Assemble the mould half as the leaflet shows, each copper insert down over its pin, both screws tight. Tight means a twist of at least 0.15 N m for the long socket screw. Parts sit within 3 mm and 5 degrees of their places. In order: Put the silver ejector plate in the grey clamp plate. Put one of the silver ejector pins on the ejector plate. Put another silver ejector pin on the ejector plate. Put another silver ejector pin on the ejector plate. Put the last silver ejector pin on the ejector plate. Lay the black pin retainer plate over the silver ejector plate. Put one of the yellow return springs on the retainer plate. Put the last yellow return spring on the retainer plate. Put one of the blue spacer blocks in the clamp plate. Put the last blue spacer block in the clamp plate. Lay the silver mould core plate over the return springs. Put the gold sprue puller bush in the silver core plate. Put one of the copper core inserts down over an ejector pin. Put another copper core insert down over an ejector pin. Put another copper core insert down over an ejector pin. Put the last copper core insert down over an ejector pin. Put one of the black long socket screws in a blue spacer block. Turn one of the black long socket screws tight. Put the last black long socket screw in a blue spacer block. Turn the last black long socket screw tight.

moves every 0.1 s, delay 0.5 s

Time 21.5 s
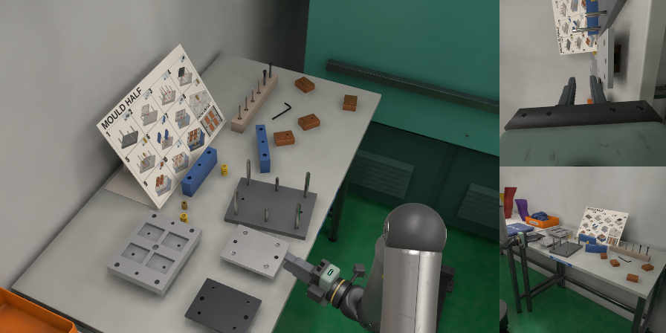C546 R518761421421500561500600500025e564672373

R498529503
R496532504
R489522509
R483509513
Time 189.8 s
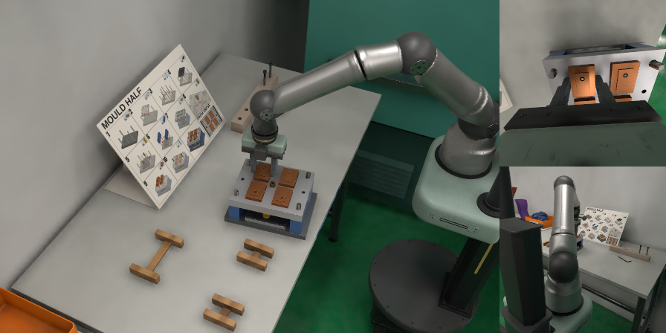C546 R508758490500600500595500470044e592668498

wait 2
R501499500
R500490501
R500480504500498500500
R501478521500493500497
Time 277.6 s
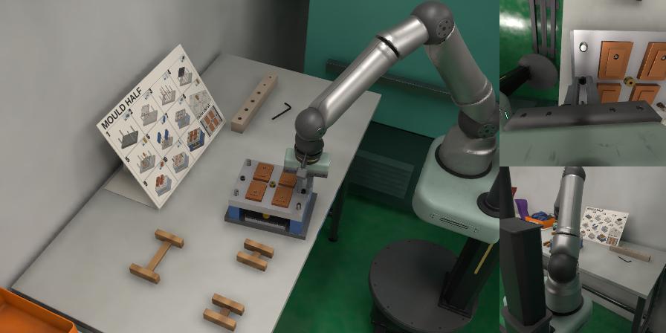C546 R534758473500600500404500529012e603656511

R498500500500552500500
R498499500500548501500
R498499500500529501500
R498499501500510501500
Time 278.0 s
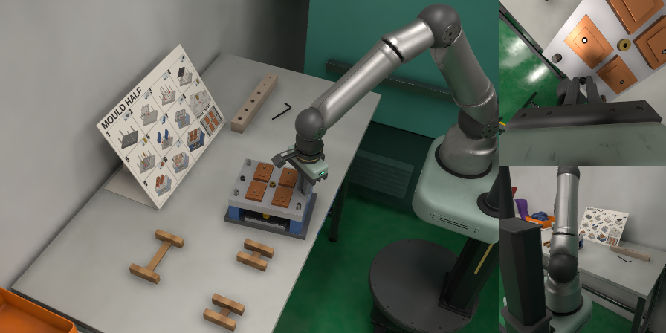C546 R534758472500600500454500589012e605655506

hold
hold
R498499501500507500500
R498499501500516500500
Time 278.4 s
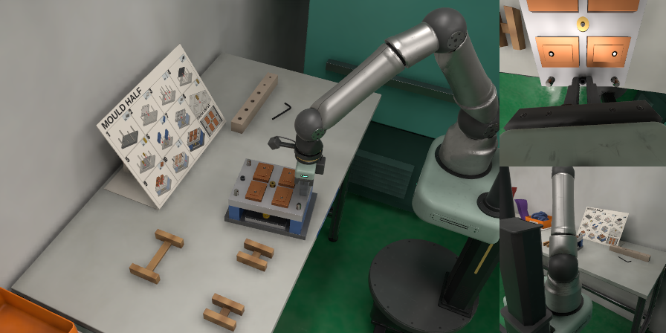C546 R534758472500600500529500596012e607655501

R498499501500523501500
R498499501500527501500
R499499501500529500500
R500499500500529500500
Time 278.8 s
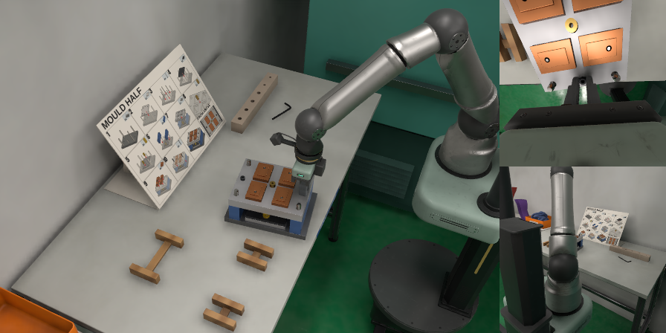C546 R534758472500600500539500592012e607655500

R500499500500529500500
R500499500500529500500
R500499500500529500500
R500499500500530500500
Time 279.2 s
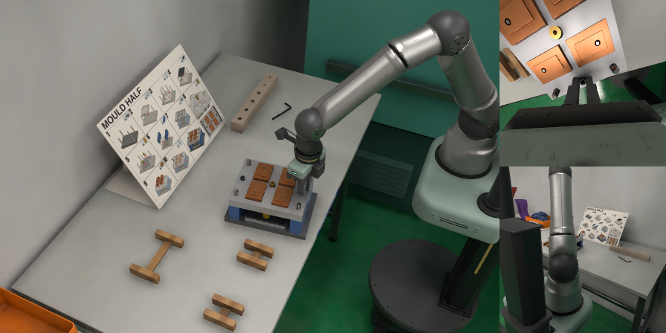C546 R534758472500600499566500575011e608654498

R500500500500498500500
hold
hold
R500500500500499500500
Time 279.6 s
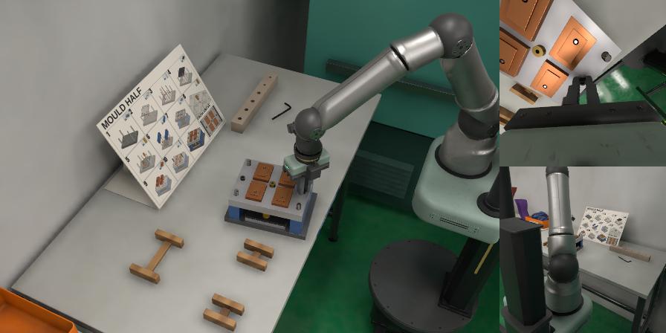C546 R534758473500600500594500535011e609655495

hold
R500500500500500500500
R500500501500510500500
R500500501501522500500
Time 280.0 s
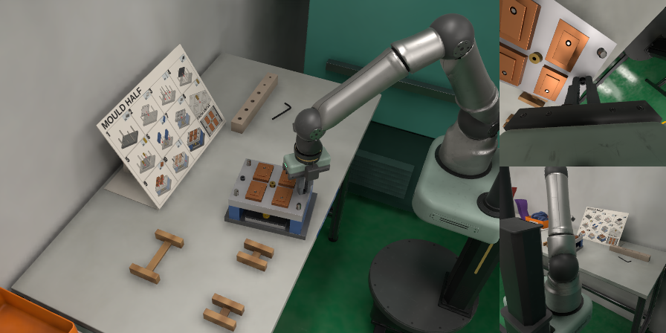C546 R534758472500600500595500531011e609655495

R500500501501529500500
R500500500500531501500
R500500500500530501500
R500500500500530500500
R499500500500530500500
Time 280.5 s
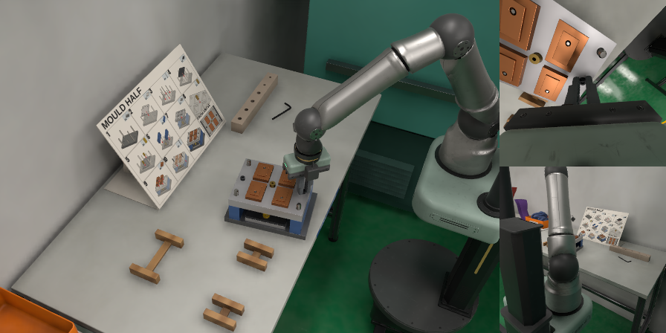C546 R534758473500600500598500521011e610655494

R499500500500530500500
R499500500500530500500
R499500500500529501512
R499500500500519501500
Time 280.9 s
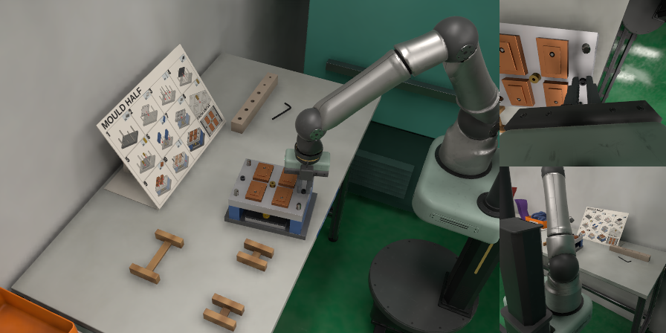C546 R534758473500600500598500482012e611655492

hold
hold
hold
R500491500
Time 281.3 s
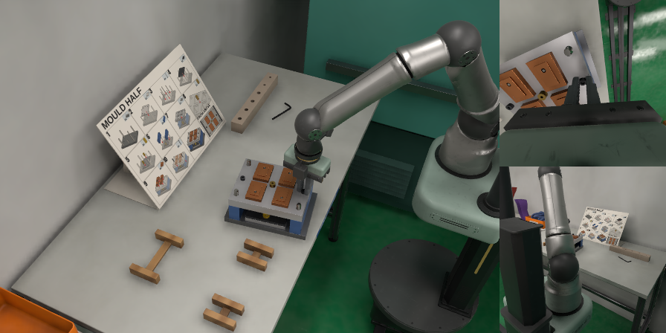C546 R534758472500600500577500436011e612656488

R499480501500500500512
R493466503
R485455504500500500511
R481450505
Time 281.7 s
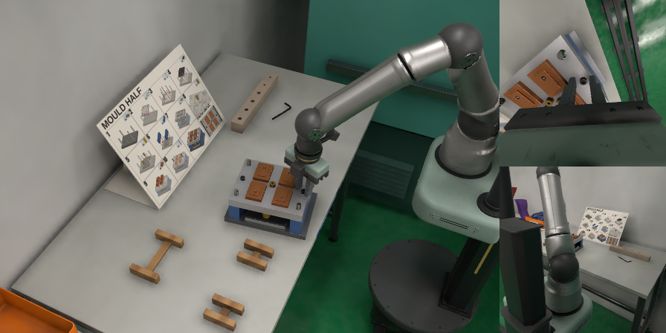C546 R534758473500600500569500427024e612656487

R482452506500500499504
R486466505
R490484503
R495495501
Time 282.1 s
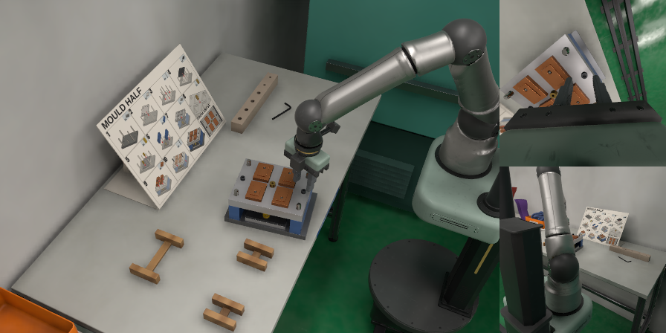C546 R531746473499600500569500427046e614653490

R498499501
hold
hold
hold
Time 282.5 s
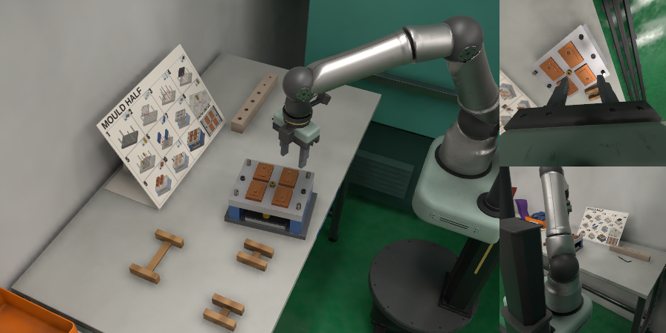C546 R525729475500600500569500427051e612654491

hold
hold
hold
hold
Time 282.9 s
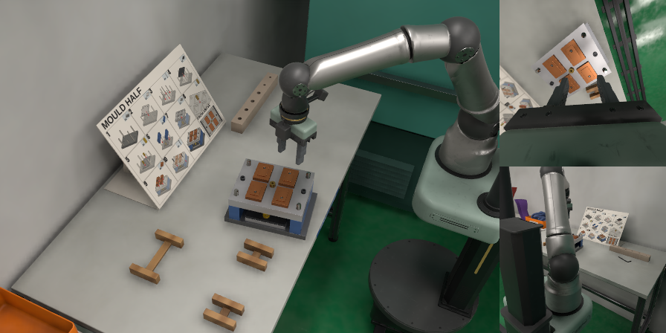C546 R523728476500600500569500427051e611655491

hold
hold
hold
hold
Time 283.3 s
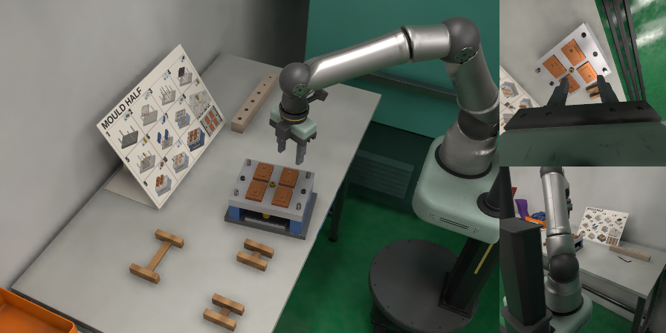C546 R523728476500600500569500427051e611655491

hold
hold
hold
hold
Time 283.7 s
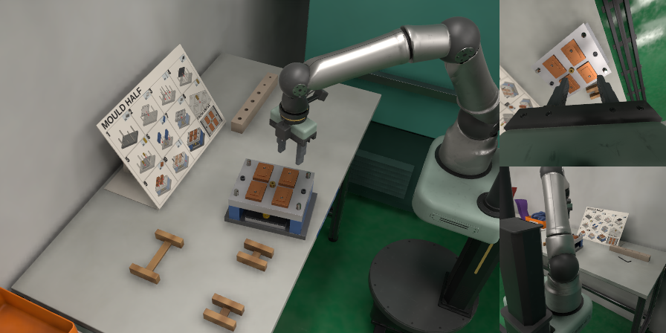C546 R523728476500600500569500427051e611655491

done
